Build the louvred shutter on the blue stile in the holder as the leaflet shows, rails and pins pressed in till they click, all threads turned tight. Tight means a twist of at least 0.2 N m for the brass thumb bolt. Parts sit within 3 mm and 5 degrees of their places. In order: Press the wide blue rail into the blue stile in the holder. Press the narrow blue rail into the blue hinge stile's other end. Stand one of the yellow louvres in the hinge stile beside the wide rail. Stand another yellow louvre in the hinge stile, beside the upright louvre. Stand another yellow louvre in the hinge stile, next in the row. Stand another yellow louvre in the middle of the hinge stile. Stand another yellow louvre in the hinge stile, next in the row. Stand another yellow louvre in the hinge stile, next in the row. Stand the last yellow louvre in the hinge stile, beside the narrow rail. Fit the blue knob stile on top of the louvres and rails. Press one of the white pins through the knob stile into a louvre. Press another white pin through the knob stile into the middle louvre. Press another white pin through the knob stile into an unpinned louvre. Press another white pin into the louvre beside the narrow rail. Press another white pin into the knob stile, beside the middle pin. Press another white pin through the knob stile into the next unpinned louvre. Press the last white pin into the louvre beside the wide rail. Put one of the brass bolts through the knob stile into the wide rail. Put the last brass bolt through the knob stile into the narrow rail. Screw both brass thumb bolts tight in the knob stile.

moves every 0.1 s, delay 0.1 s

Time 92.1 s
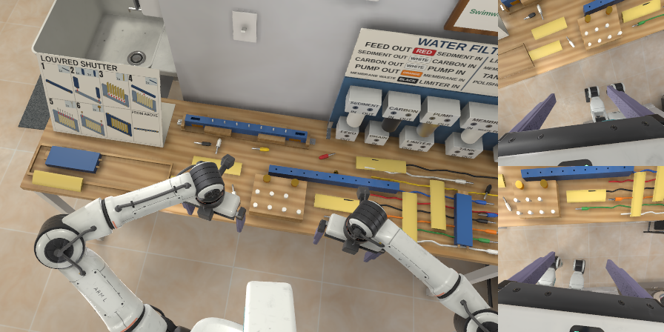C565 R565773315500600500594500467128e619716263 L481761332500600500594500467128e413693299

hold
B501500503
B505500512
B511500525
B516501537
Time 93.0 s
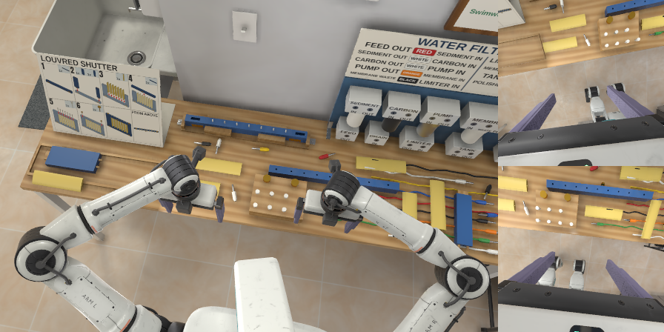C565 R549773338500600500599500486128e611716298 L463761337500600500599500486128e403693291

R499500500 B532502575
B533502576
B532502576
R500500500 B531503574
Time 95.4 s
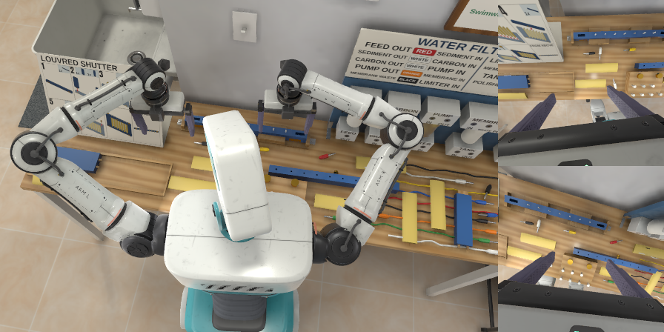C565 R531773408500600500600500495128e597716373 L445762400500600500600500495128e390693350

R498499499
hold
hold
hold
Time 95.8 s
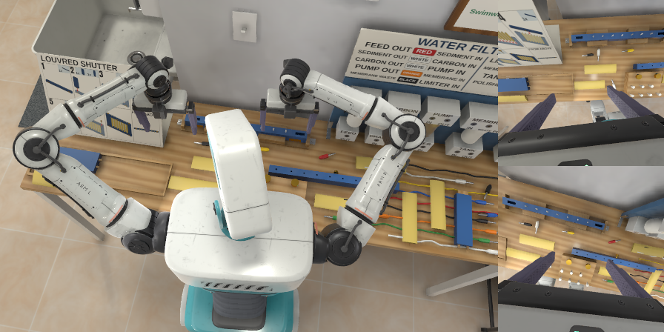C565 R531773408500600500600500494128e597716373 L445761400500600500600500494128e390693349

L500500500
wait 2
L486502501500507500460
L471505503500515500460
L459508504500520500460
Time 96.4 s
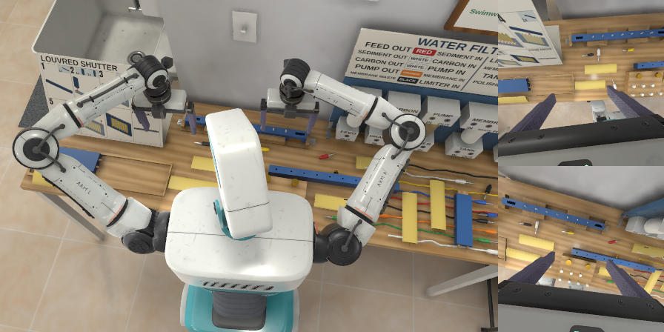C565 R531773408500600500600500494128e597716373 L442762400500600500599500487128e385697348

L453511504500524500461
L451515504500525501500
L450518504500525501500
L451520504500525501500
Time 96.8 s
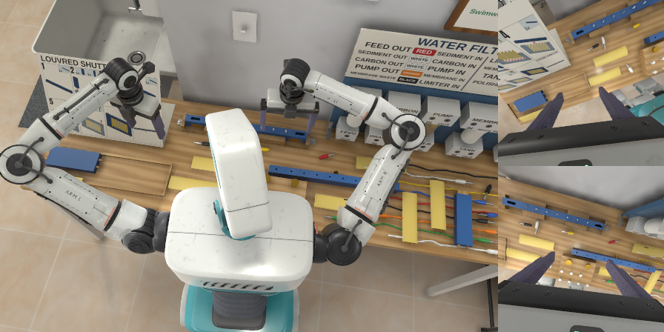C565 R531773408500600500600500494128e597716373 L421768402501600500588499453083e373710343

L452522504500525501500
L453524505501524501500
L454526504500523501500
L455528504500522501500
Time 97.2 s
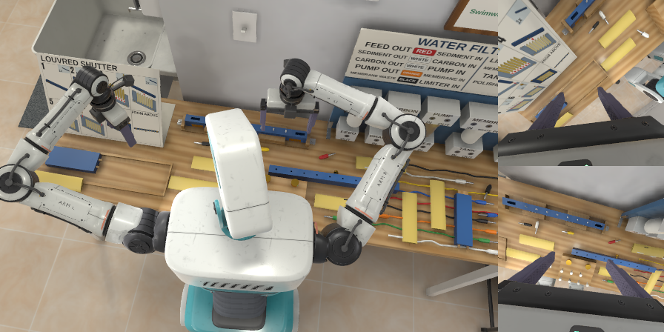C565 R531773408500600500600500494128e597716373 L401777403501600500566499425083e366724337

L456530504500522501500
L457532504501522501500
L458533504501521501500
L459535504500520501500
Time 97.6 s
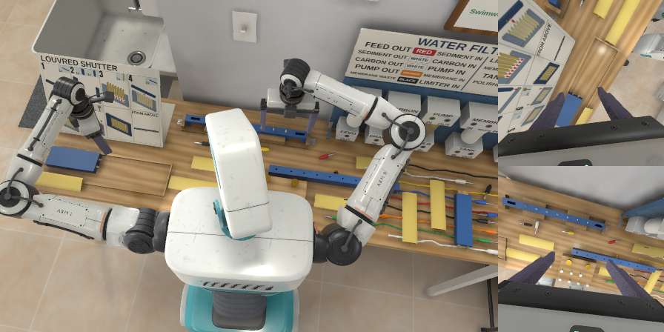C565 R531773408500600500600500494128e597716373 L382791404501600500537500407083e362736332

L460536504500520502500
L461536504501520502500
L462536504501519501500
L465535504501517501500
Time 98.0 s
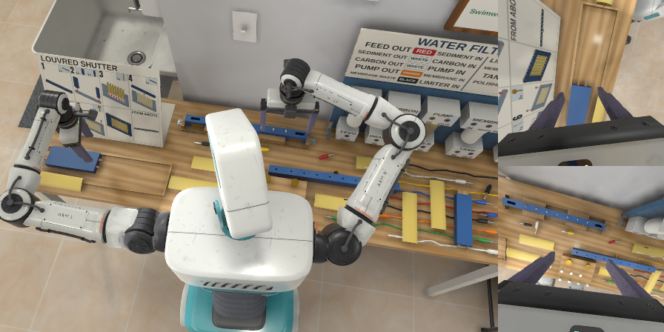C565 R531773408500600500600500494128e597716373 L363808406501600500504500400083e362741331

L470532504501515501500
L476525503501512501500
L482518502500509501500
L490510501e500502503
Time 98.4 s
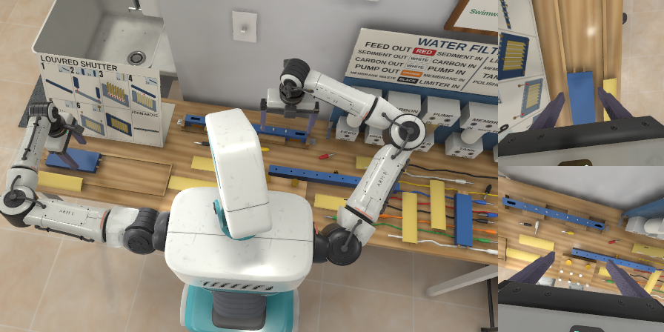C565 R531773408500600500600500494128e597716373 L353819406501600500487500401083e362739333

L497503501e500504500
L500500501501500500500e500501497
Le499501499
hold
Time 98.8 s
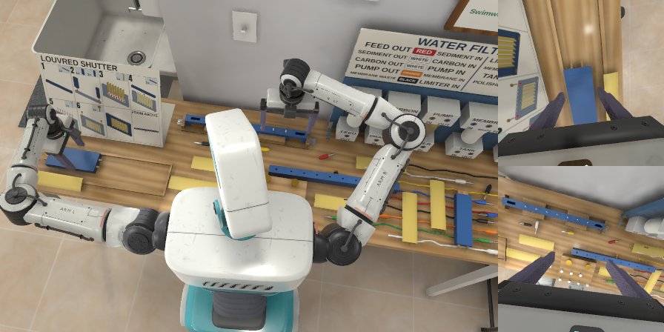C565 R531773408500600500600500494128e597716373 L352821407500600500484500401083e362740333

hold
hold
hold
L500508499
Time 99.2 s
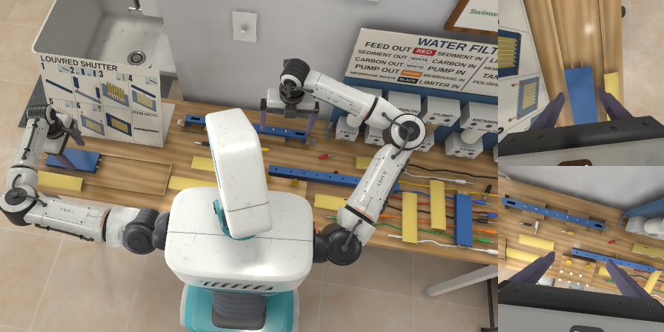C565 R531773408500600500600500494128e597716373 L352821407500600500484501401083e362741333

L501515499500500501500
L501519500
L500518500
L500516500
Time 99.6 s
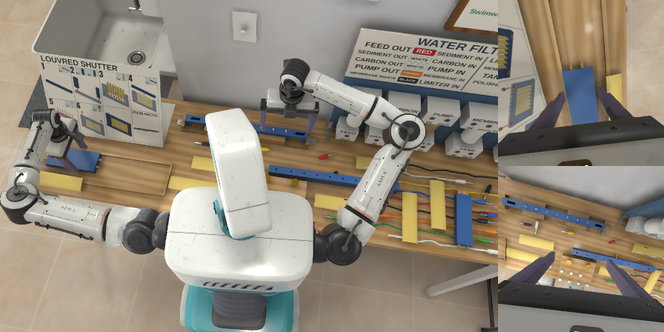C565 R531773408500600500600500494128e597716373 L352829407499600500484500401083e362740335

L500512500
L500506500
hold
hold
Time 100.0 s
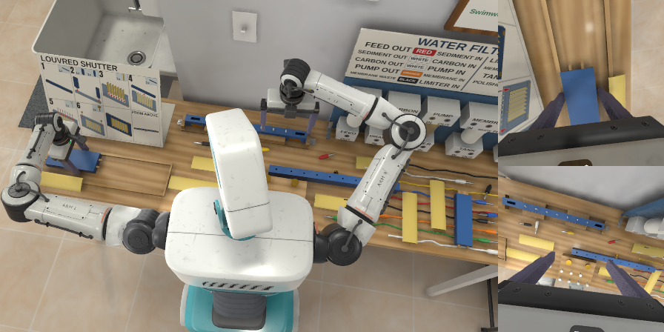C565 R531773408500600500600500494128e597716373 L352831407499600501484501401083e363740336

L500503500500499500479
hold
hold
L499503499499500500500
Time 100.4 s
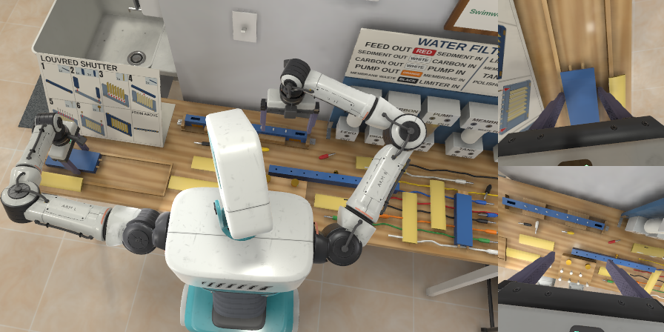C565 R531773408500600500600500494128e597716373 L352831407500600501485501401074e362740335

L499503498
hold
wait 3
L500488499
L501474499499500500500
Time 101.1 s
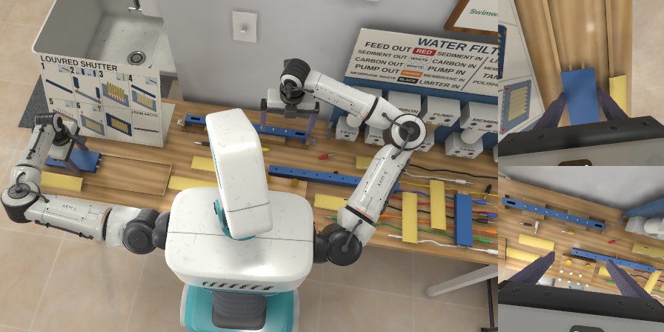C565 R531773408500600500600500494128e597716373 L352831407500600501485501401073e362740335

L508465503503501498500
L517466506506501496500
L531468510510500492500
L543470513513499488500
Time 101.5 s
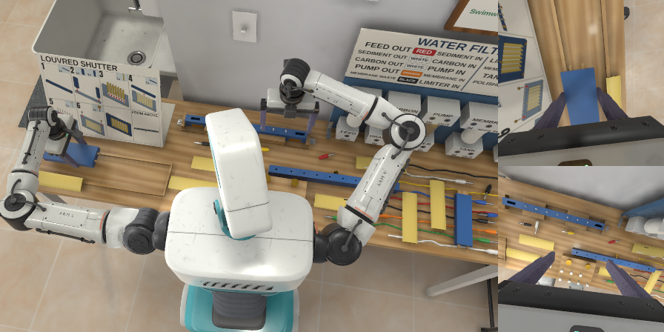C565 R531773408500600500600500494128e597716373 L360815409506599510485511402073e361746328

L549471513514497483500
L553471512514494479500
L555472511513491476500
L556472510512489474500
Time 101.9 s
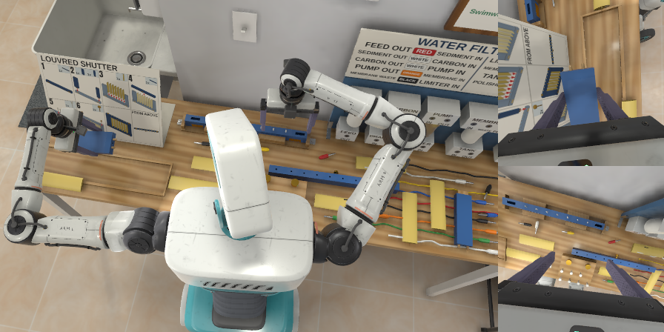C565 R531773408500600500600500494128e597716373 L379804414527592529497531405073e362760320

L555474508510486472500
L553477507508484470500e511536482
L550480507506483471500
L548483507505481472500
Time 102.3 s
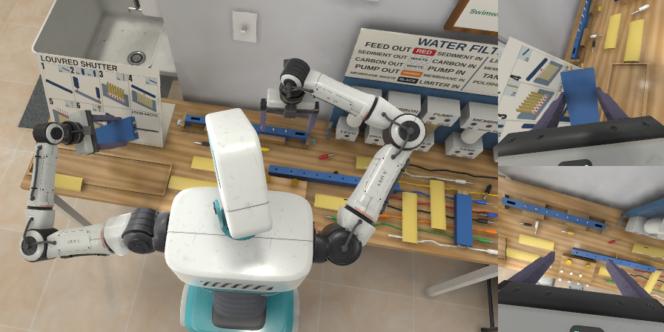C565 R531773408500600500600500494128e597716373 L402793418552569550532539414073e367775313

L546485509506479473500
L545488511506478474500
L543491512506478476500
L541493513507479478500
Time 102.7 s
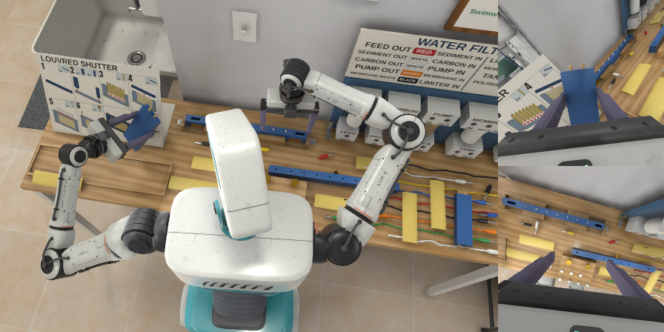C565 R531773408500600500600500494128e597716373 L422787423554542573570525434073e376790304

L538494513509480481500e543546494
L536494514509481484500e567561502
L535494516509481486500e586561507
L534495518510482488500e592547507
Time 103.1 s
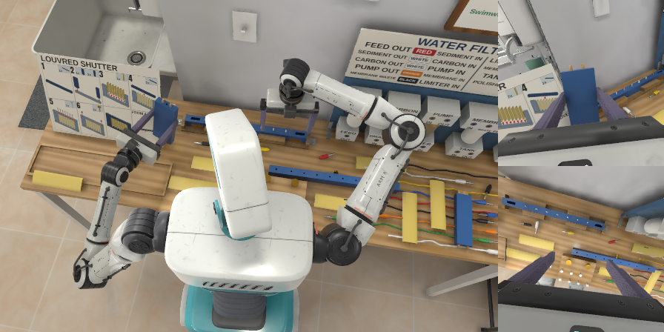C565 R531773408500600500600500494128e597716373 L440785430534516593593509465073e404813305

L532497520510482489500e589531504
L526500523508486492500e571516508
L519504526505492496500e550507515
L512508526502497498500
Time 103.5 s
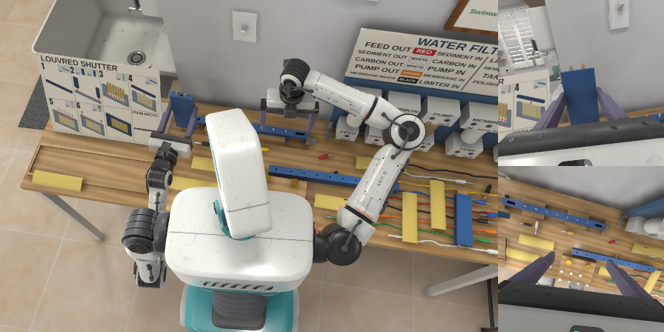C565 R531773408500600500600500494128e597716373 L451784439516501599599500484073e436822309

L506508523
L502505514
L500503505500500501500
hold
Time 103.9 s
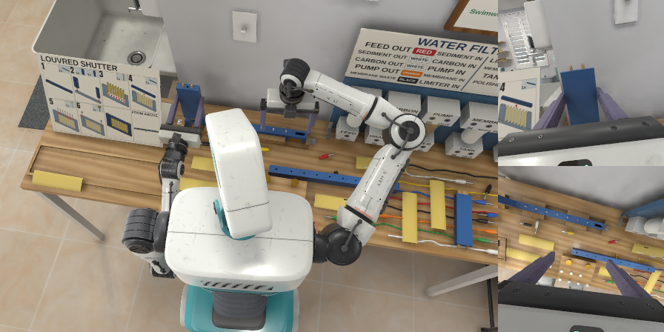C565 R531773408500600500600500494128e597716373 L453786447514500599599499486073e438823315

hold
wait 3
L500500500
L500501501
L500502501
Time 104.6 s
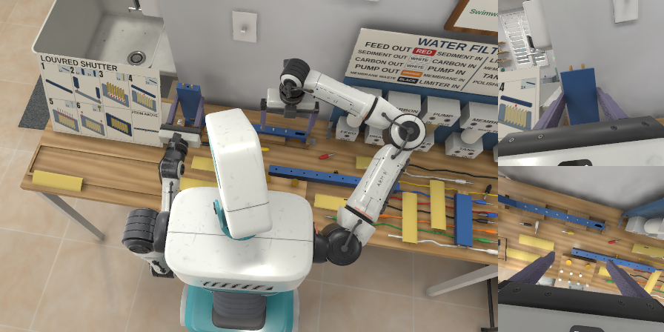C565 R531773408500600500600500494128e597716373 L453787447514500599599500486073e438823315

L500504501
L501505500
L501505500
L500505500
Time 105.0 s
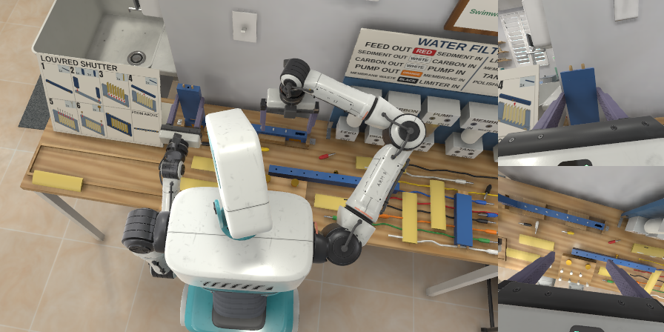C565 R531773408500600500600500494128e597716373 L453789447514500599599500486073e438823314

L500506500
L500505500
L500505500
L500505500
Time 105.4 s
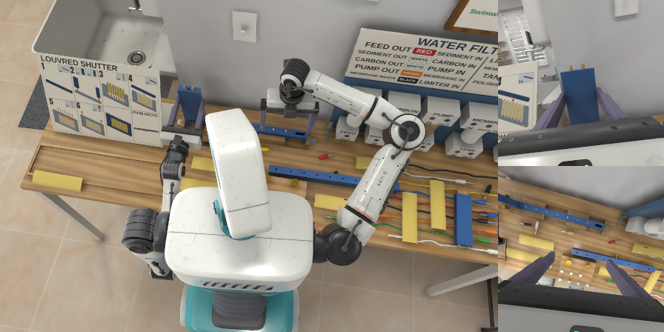C565 R531773408500600500600500494128e597716373 L453791447514500599599500486073e438823313

L500505500
L500507500
L500509500
L500512500
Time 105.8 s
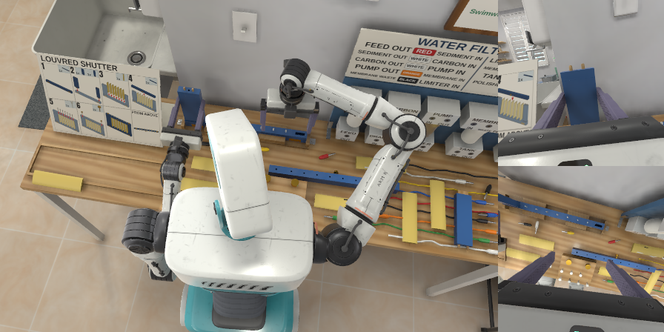C565 R531773408500600500600500494128e597716373 L453792447514499599599500486073e437823312

L500514501
L500516502
L500519502
L500520502
